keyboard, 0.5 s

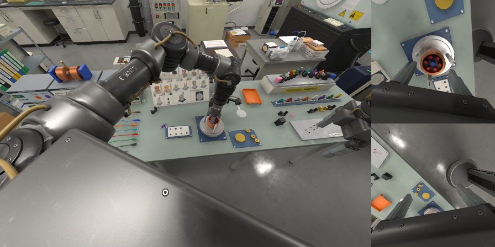R 460 365 191, 0 100 0, -41 0 -91, 110. L 163 551 427, 0 100 1, -41 1 -91, 80. Base. Camera 1546, 0 82 57, 100 0 0

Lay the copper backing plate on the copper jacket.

L> a76 r63 w7
